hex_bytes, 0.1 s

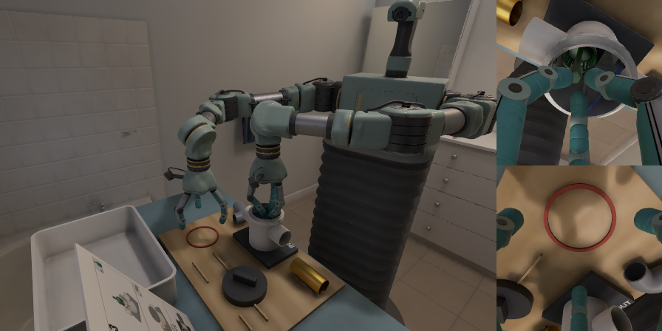R -122 440 641, 0 100 0, 69 1 73, 107, tips 0 -62 147, 53 31 147, -53 31 147. L 64 391 605, 6 100 -7, -99 5 -9, 15, tips 0 15 146, 13 -8 147, -15 -9 146. Base. Camera 525, 1 40 92, 100 -3 0

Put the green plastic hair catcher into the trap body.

8068018018008008003DC80080080080080080080080080088278F7A379E76F7F3E0680081480080C7FB7FF800800800800800800
